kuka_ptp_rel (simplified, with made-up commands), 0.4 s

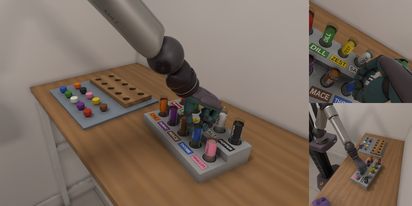R joints 6 36 -12 103 41 7 -36, 593 -137 96, -1 0 -100, 95 -30 -1, 18, tips 15 30 125, 25 62 126, 6 63 125, -10 42 56, -22 41 51. Torso joints 684. Base. Camera 184 -438 435, 57 67 -48, 77 -64 2

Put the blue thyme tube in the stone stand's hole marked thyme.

PTP_REL {A1 0.51, A2 0.35, A3 0.70, A4 -0.02, A5 0.09, A6 -0.51, A7 -0.25}
GRIP(2.7)
SET_index({index_x -0.4, index_y -1.4, index_z -0.2})
SET_ring({ring_x 0.5, ring_y 1.5, ring_z -0.5})
